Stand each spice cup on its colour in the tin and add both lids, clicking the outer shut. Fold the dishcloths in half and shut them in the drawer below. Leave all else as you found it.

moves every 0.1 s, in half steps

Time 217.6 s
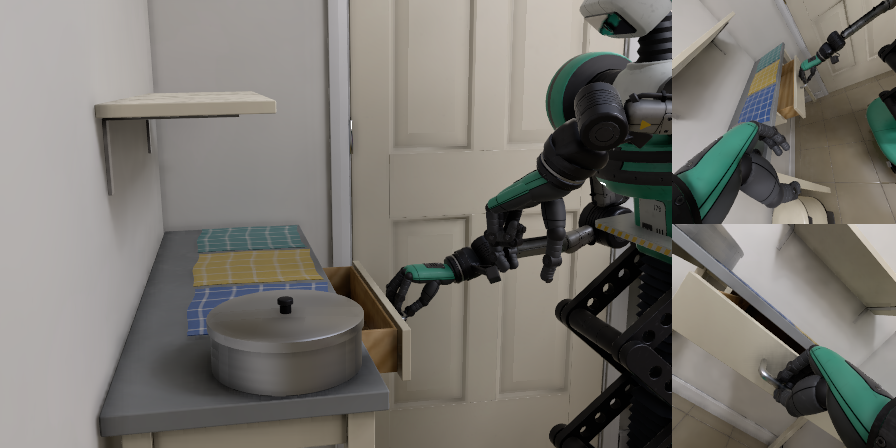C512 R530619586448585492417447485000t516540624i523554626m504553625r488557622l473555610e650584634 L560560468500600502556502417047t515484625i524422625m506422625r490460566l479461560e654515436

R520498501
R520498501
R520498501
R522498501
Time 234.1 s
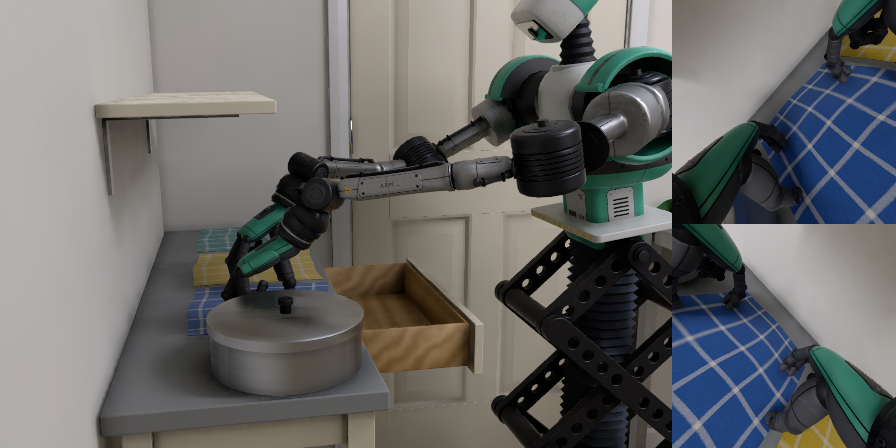C512 R463592565500600500409500459061t515509624i524585625m506585625r490541566l479539560e545549636 L468592519500600500600500491060t515491625i524416625m506415625r490460566l479461560e573530495

R502508500 L500506500
R500506500 L500504500
R500504500 L500504500
R500504500 L500506500
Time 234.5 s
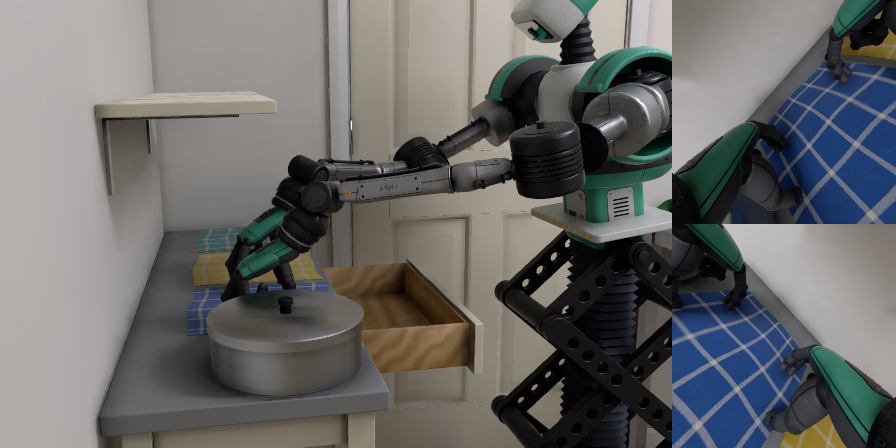C512 R463594565500600500409500458061t515509624i524585625m506585625r490541566l479539560e545549636 L468593519500600500600500491060t515491625i524416625m506416625r490460566l479461560e573530496

R500506500 L502506500
R500506500 L502506500
R500506500
R500506500
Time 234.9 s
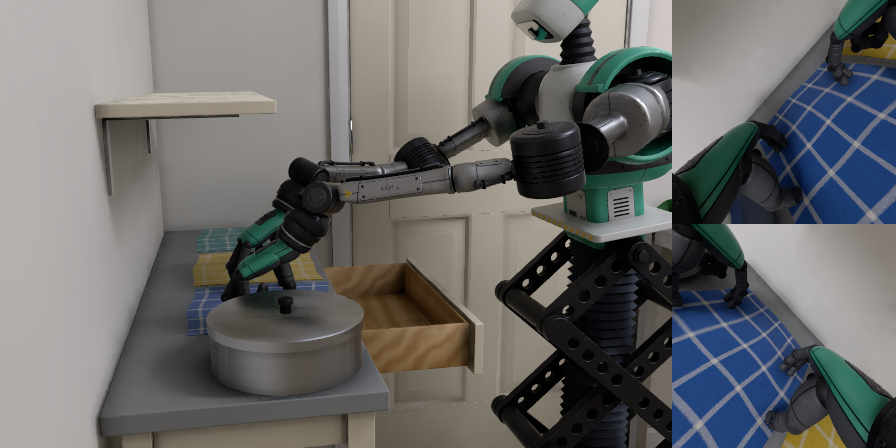C512 R463595565500600500409500458061t515509624i524585625m506585625r490541566l479539560e545549636 L468593519499600500600501491060t515491624i524416625m506416625r490460566l479461560e573531496

R500506502 L500508500i500499501m500499501
R500508502
hold
L500508500i500498500m500498500
R498508500 L500506500
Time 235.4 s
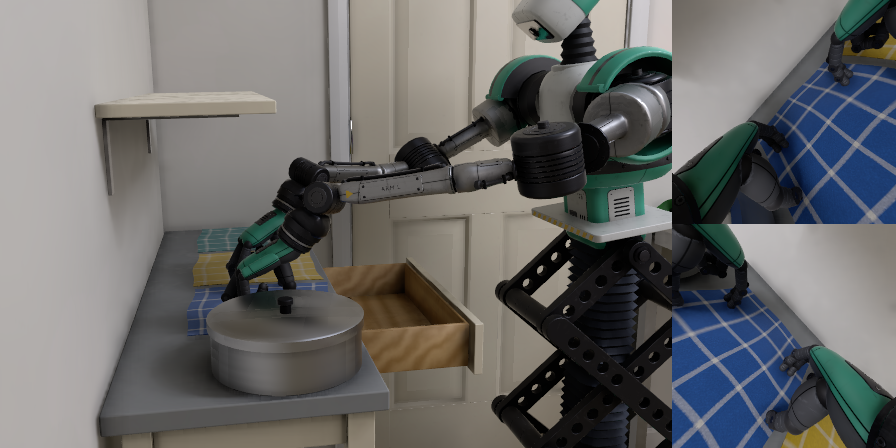C512 R464595565500600500409500458061t515509624i524585625m506585625r490541566l479539560e545549636 L468593519499600500600501491060t515491624i523416626m506415625r490460566l479461560e573531496

Rt500499500
Rt500499500 L500508500
Rm501500500
Li501498499
hold
Lt501501499
hold
R500506500502500500500t500499500 L500506500t501501500i499501501
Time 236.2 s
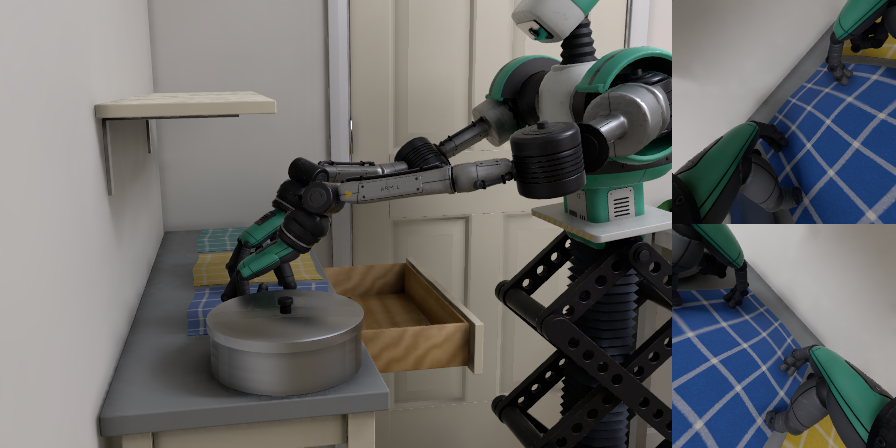C512 R463595565500600500409500459061t515509624i524585625m507585625r490541566l479539560e545549636 L468593519499600500600501491062t515491624i524414625m506415625r490460566l479461560e573531496

R500506500502500498500t500499501m500500501
R498508500
R500508500502500496500 L500508500500500496500
Li500501500
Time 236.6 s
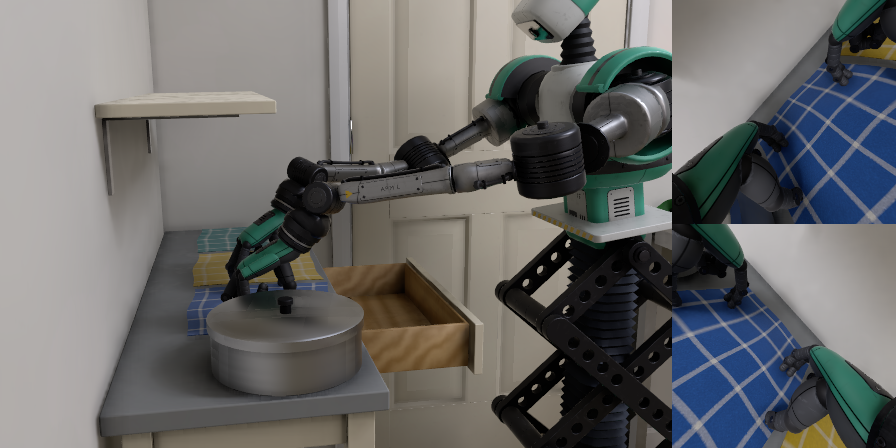C512 R463595565501600501409501459061t515509625i524585625m507584625r490541566l479539560e545548635 L468593519499600500600501491062t515492624i524415626m506415625r490460566l479461560e573531496

hold
Rt500501499i500498500m500498500 Lt500499500
Rt500507499i500495500m500495499r500500498l500500498
Rt500513499i499492500m500492499r500500497
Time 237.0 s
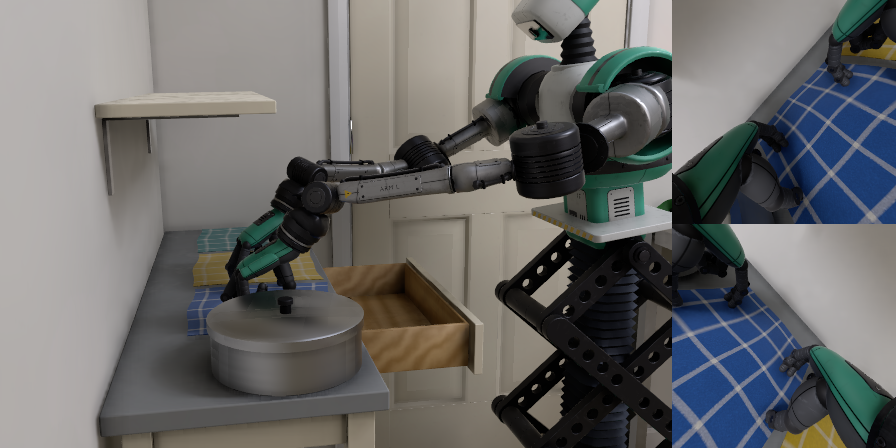C512 R463595565501600501409501459056t515512624i524583625m506584625r490541565l479539559e545548635 L468593519500600500600501491061t515492624i524415626m506415625r490460566l479461560e573531496

Rm500492499l500500497
Rt500506500i500493500m500494500r500500497
Ri500492500m500497501r500500497l501500498
Rt500499500r500500497l500500498
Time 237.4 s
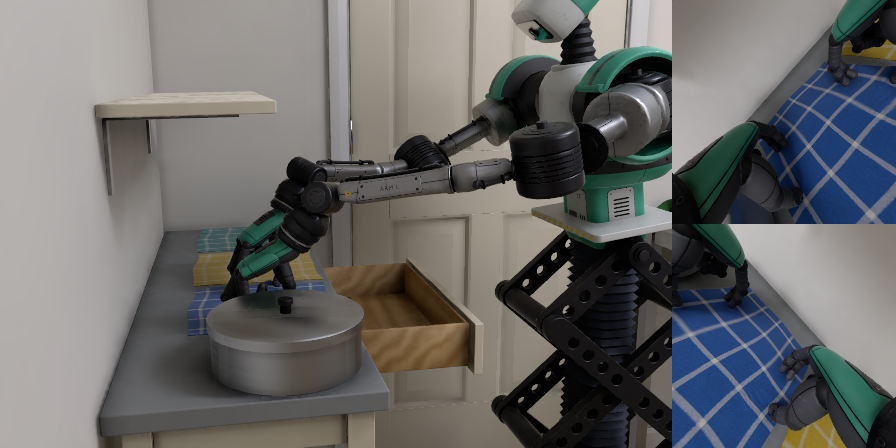C512 R463595565501600501409501459045t515519624i524581625m506576625r490541561l479539556e545548635 L468593519499600500600501491061t515492624i524415626m506415625r490460566l479461560e573531496

Rm500498500r500501498l500501498
Rl500501499
Rt500499500r500500501l500500501
R502510502t500503500i500492500m500497500r500500502l500500502 Lt500495500i500504499m500504500
Rt501513498i499487499m500493499r499500501l500500501 Li500505500m500505500
Rt502523494i499482497m499489497r499501498l500501499 Lt499495500
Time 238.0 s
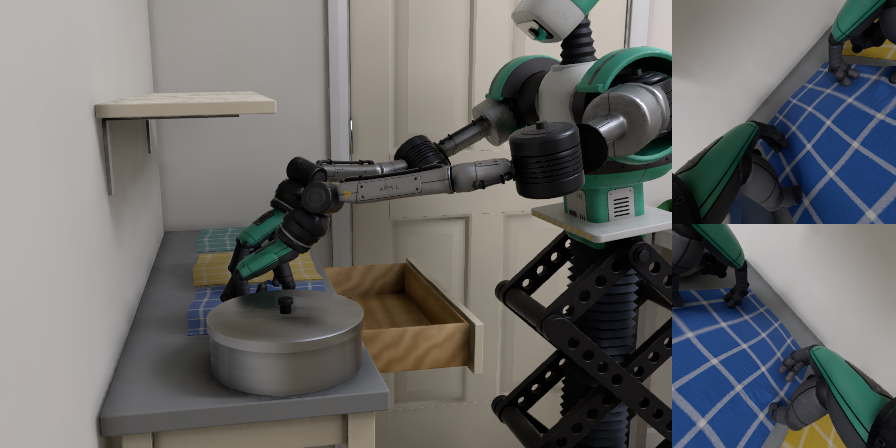C512 R463595565501600501409501459042t515519624i524580626m506573625r490541561l479540556e545548635 L468593519499600500600501491059t516490624i524416625m506416625r490460566l479461560e573531496

Rt502525493i498479496m499488496l500501498 Lt500495500i500506500m500505500
Rt501518494i498481496m500490497r500501497l501501498 Lt500495500i500505500m500505500
Rt500510497i498485497m500492499r500501497l500501498 Lm500505500
Rt500506498i499487497m500494499l500501498 Lt500496500i500505500m500505500
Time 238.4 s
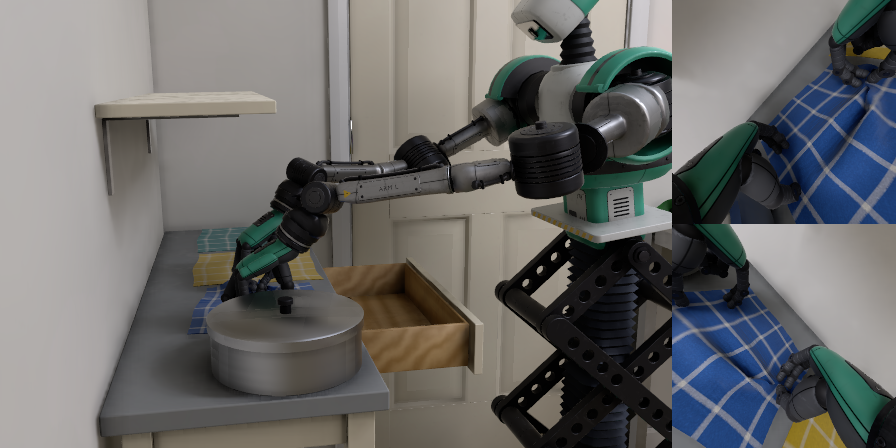C512 R463595564501600501409502458002t517545618i523564624m506559621r490542558l478541553e545548634 L468593519500600500600500490051t515485624i524419625m506420625r490460566l479461560e573531496

R500508504t500507498i499487497m500494499r500501498l500500498 L504508498t500496500m500505500
R500508504t501508497i499488497m500493498 Lt500496500i499505500m500505500
Rt500509497i498488497r500501499 Lt500496500i499505500m500505500
R502510504t500510497i498487497m500492498 Lt500496500i499505500m500505500
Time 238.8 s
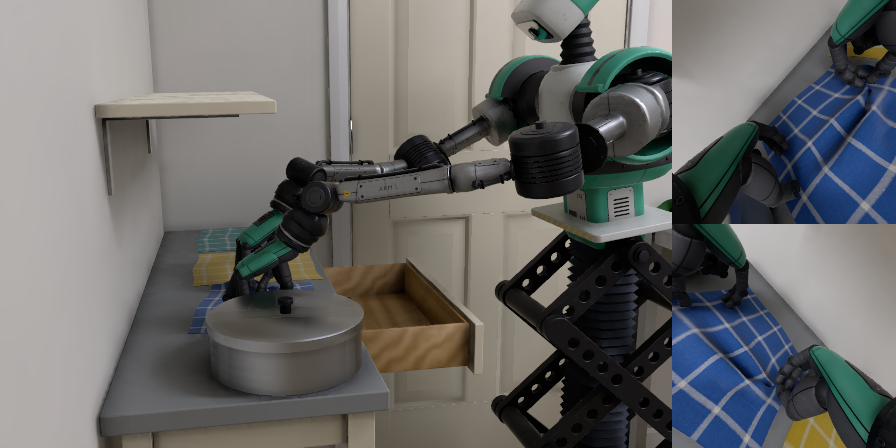C512 R463595564502600501409502458000t517545619i523559624m506555622r490543556l478542551e545548634 L468593519500600500600500490045t515482624i524422625m506422626r490460566l479461560e573531496

Rt500511496i498487496 Lt500496500i500505500m500505500
Rt500513495i498486496m499491497 L504508498t500496500i500505500m500501500
Ri498486495m499490496 Lt500496500i500505500
Rt501514494i498485495 Lt500496500i500506500
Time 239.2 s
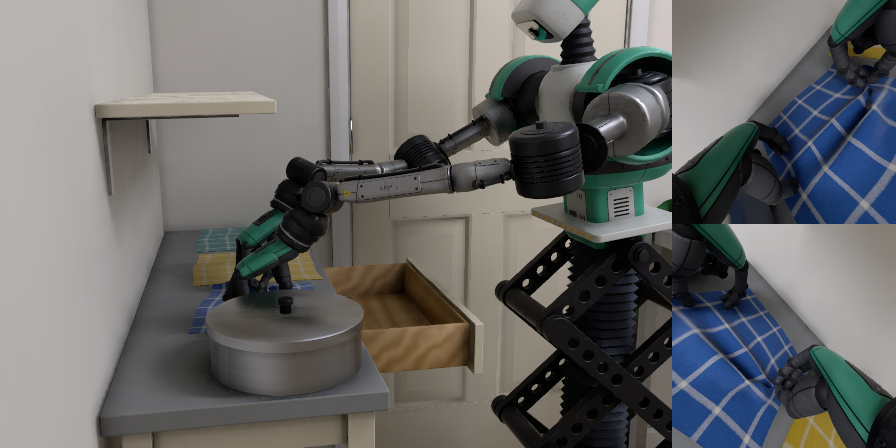C512 R463595564501600501409502459000t518545620i524557625m506554623r490543556l478541551e545548634 L468593519500600500600501490039t516478625i524425626m507422626r490460566l479461560e573531496

Rt501515494m499490496 Lt500496500
R500510504t501516493i497486495 Lt499496500i500502500
Rm499490495 Lt499496500
R502510504t500516493i496486495m500490495 Lt500496500
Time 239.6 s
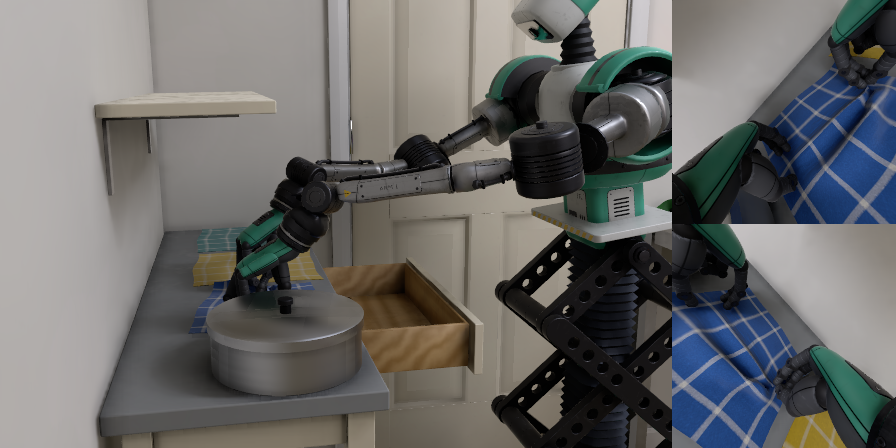C512 R463595564502600501409502458000t518547620i525555625m505551623r490543556l478541551e545548634 L468593519500600500600501491034t515473625i524425626m507423626r490460566l479461560e573531496

Lt500496500
Lt500496500
Ri496486495m500495498 Lt500496500
Rt502512494 Lt500496500
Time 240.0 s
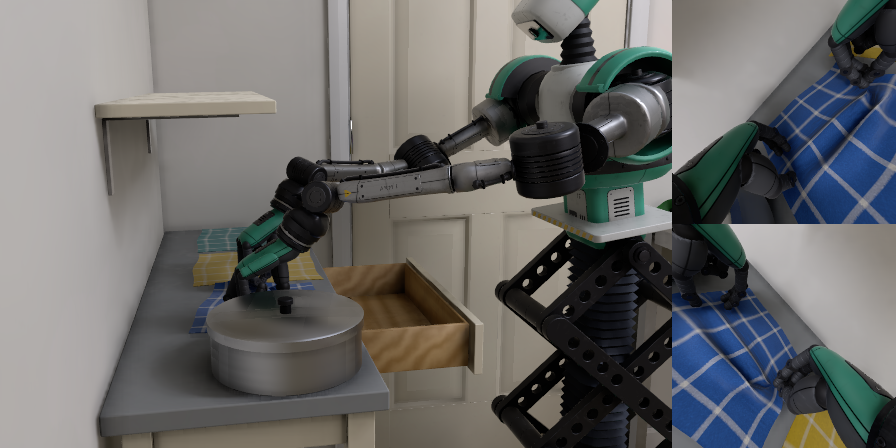C512 R463595564502600501409502458000t516551619i524554625m505546621r490543556l478541551e545548634 L468593519500600500600500491030t515469625i524424626m507423626r490460566l479461560e573531496

Lt500496500
Rt502513493m500495497 Lt500496500
Rt502514493i497485493 Lt500495500
R498510506 Lt500495499
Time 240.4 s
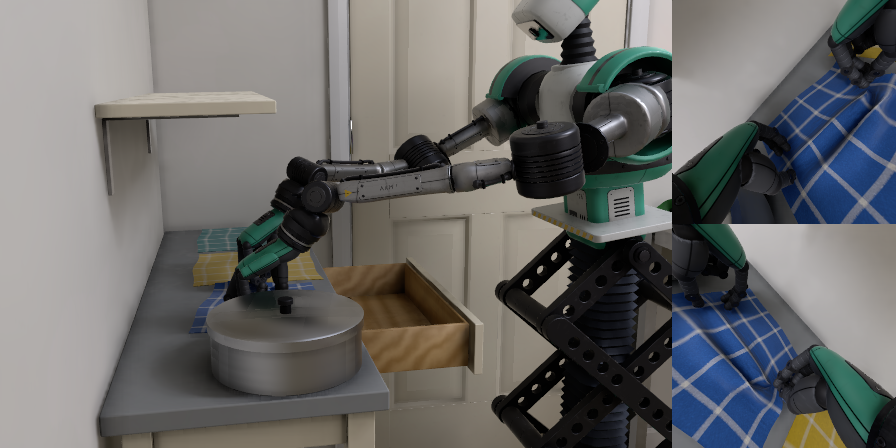C512 R463595564502600501409502458000t515551619i524553625m504545621r490543556l478541551e545548634 L468593519500600500600500491028t515466625i525424626m507423626r490460566l479461560e573531496

Ri497485494m501496498 Lt500494499i499503499
R500510504i496486494 Lt500493499
R498500500500500500500m501496498 L498500500500500500500
Ri496486494m501495498 L500500500i499501500
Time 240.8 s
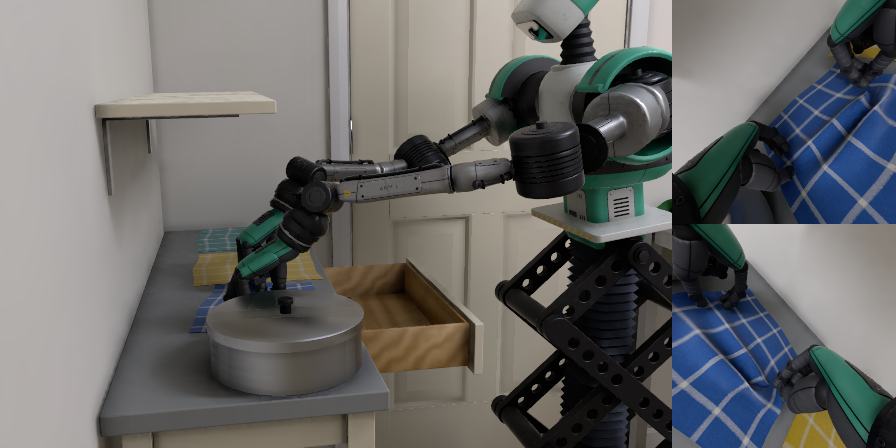C512 R463594564502600500409502458000t516551619i524553626m505544621r490543556l478541551e545548634 L468593519500600500600500490020t515460625i524426625m507424626r490460566l479461560e573531496

R498502500 Lt500496500
Ri496485494 Lt500495500i500499500
Rt500515493m499496498 Lt500495500
hold
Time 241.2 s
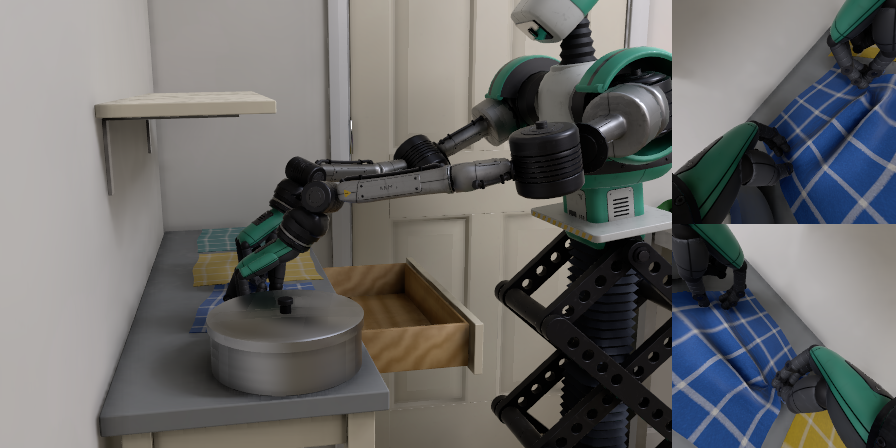C512 R463595564502600501409502458000t518550620i526552626m506542620r490543556l478541551e545548634 L468593519500600500600500490016t515455625i523425625m507424625r490460566l479461560e573531496

R502500500t500516492 L500498500t500509501i500507500m500510500
R502496500i494485493m499496498 L500492500t500522500i500501500m500506500
R502492500e494492506 L500486500t500529500i500494500m500498500
R500488500e492488508 L500484500t500527499i500486500m500486500
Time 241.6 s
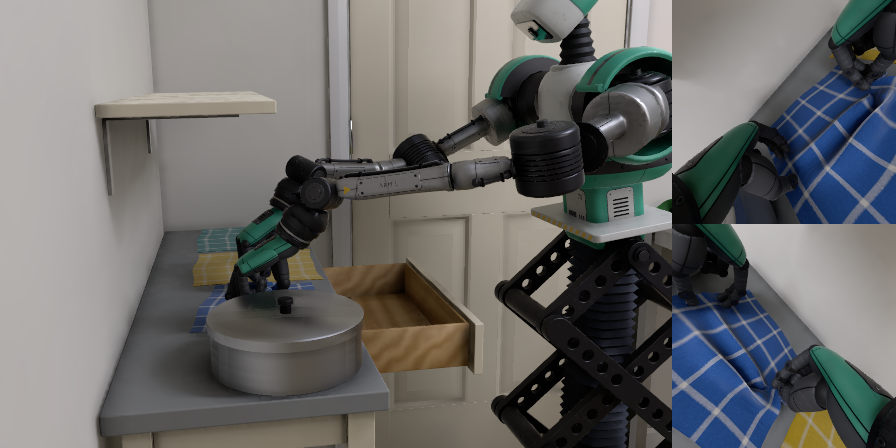C512 R463594564502600501409502458000t516552620i526551625m505541620r490543556l478541551e544547635 L468591519500600500600500491038t515478625i524424625m507426626r490460566l479461560e573530496

R500486500i494486494e492490506 L500488500t500518499m500487500
R500486500
R500488502 L500498500
Lm500499500
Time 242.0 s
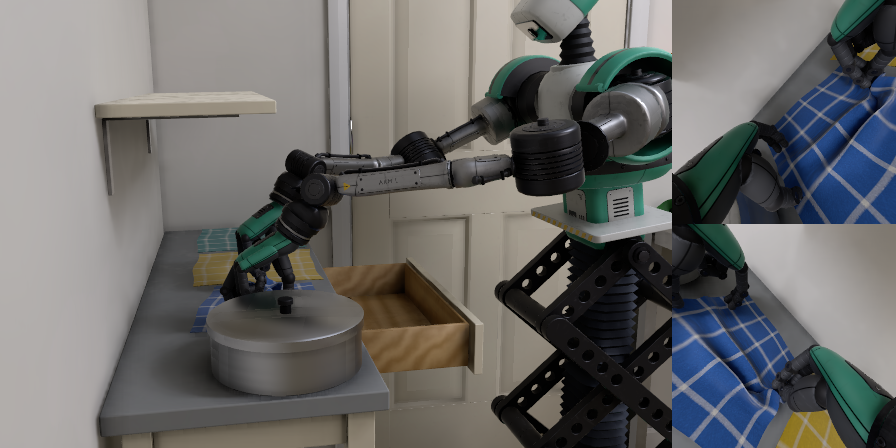C512 R463591564502600501409502458000t516552620i525551625m505541620r490543556l478541551e543546636 L468590519500600500600500490060t515491624i524415625m507416626r490460566l479461560e573530495

R500498500
hold
hold
hold
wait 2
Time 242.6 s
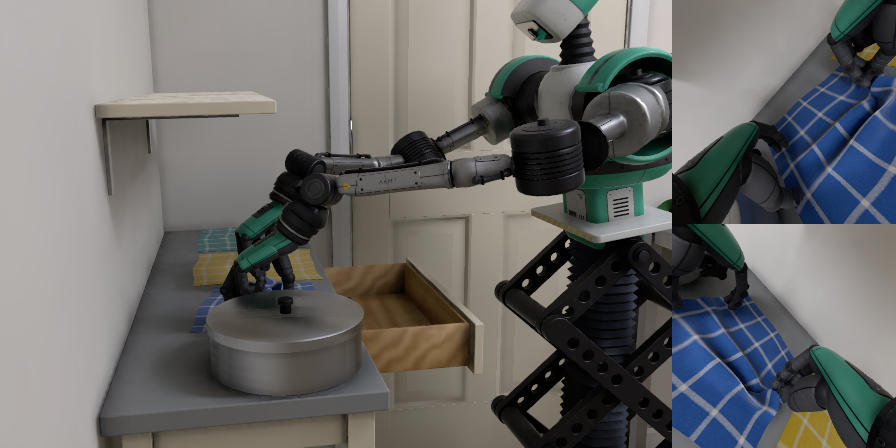C512 R463591564502600501409502458000t516552620i525551625m505541620r490543556l478541551e543546636 L468590519500600500600500490061t515491624i524415625m507416626r490460566l479461560e573530495

R510490504498500504500t502513493m500498499 L512492501500498504500
R520478507494502510500t502510495i495488495m500499500 L526484501500498510500
R533470513493504516500t501509496i495489495m500500501 L542476498501496516500
R541468514491504522500t501508497i496489496m500501501 L550474502501496520500
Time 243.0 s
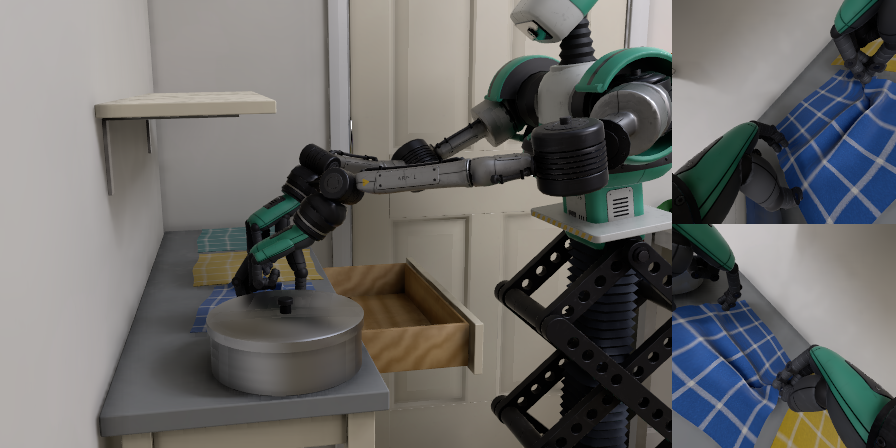C512 R466587566495600498409494460000t516552620i524552626m505540620r490543556l478541551e544551643 L472587519493600500599507492061t515491624i524415625m507416626r490460566l479461560e579529489

R545478514491504524500t501507497 L554482504503496522500
R543490512491504524500t501506497 L554490504503496524500
R540500510489504524500t500499500i497492497m501505503r500501498l500501498 L552498504501496524500
R538506508489504524500t499492502i499497499m501508505l500501499 L552504504501496526500
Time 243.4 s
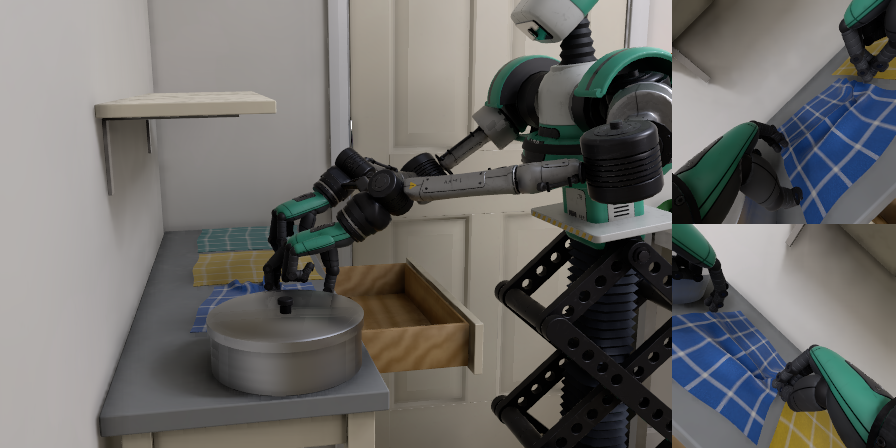C512 R475584568474596490411472465000t516551621i525552626m505541620r490544555l478542550e550560655 L484585520474597500596526496061t515491624i524415625m507416626r490460566l479461560e593530480

R538510506491504522500r500499501l501500501 L550508506501496528500
R534514505491504522500m500508505r500498503l501499503e529528531 L548512506501496528500
R528516505493504520500t497494501i499497499r500498504l501498503 L536514506501496522500
R520516503495502514500r500499503l500499503 L526514505501498516500
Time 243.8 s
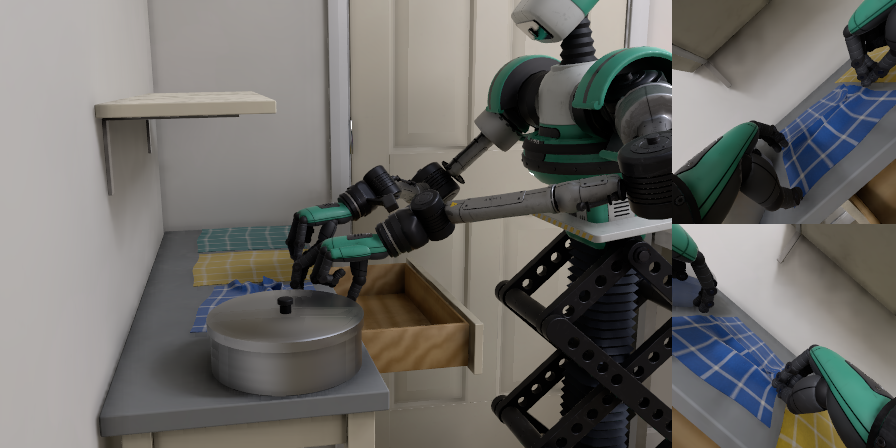C512 R481587569459590485415456469000t517549620i525553626m505541620r490542558l479541553e556566661 L492587521457590500590543499061t515491624i524415625m507415626r490460566l479461560e605534476

R510510500t497494501 L512508503
Rr500500501 L504504500500500504500
R500500500500502500500i500498500
Rt497494502
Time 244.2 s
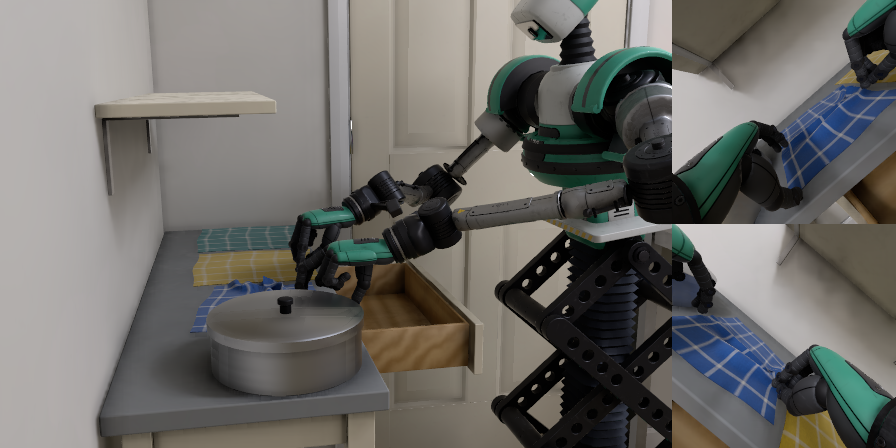C512 R482588569458589485416455470000t517548620i526553626m505541620r490542560l478541554e558568662 L493588521454589500589546499061t515491624i524415625m507415626r490460566l479461560e607535476

R500500500500500500500 L500498500
hold
Rt496494501i499499500m499508505
Lt499508500i498506500m497506500
Lt498504501i499503501m497503501
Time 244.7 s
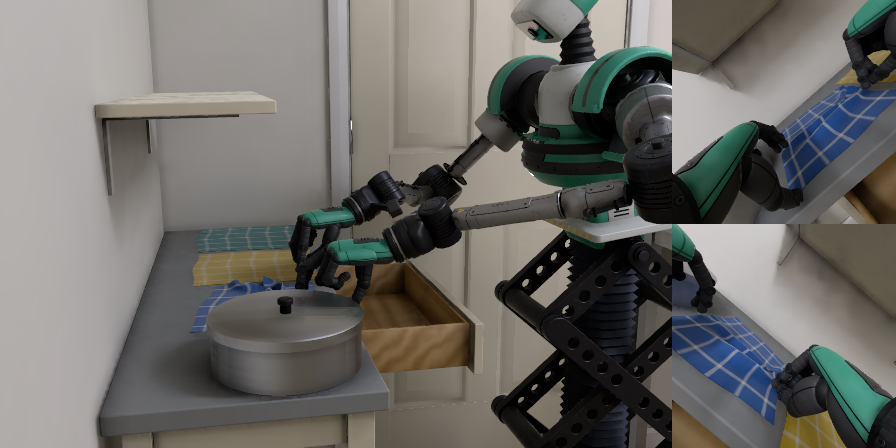C512 R482588569458589485416455470000t516547619i526552626m505541621r490542560l478541554e558568662 L493588521454589500589546499062t515495624i522418625m505418626r490460566l479461560e607535476

Ri500499500m499508505 Lt498509500i499503501m497503501
Rt497494502 Lt498510499i500503501m499504501
Lt498511498m500504501
Lt498510498i500504501m500504501
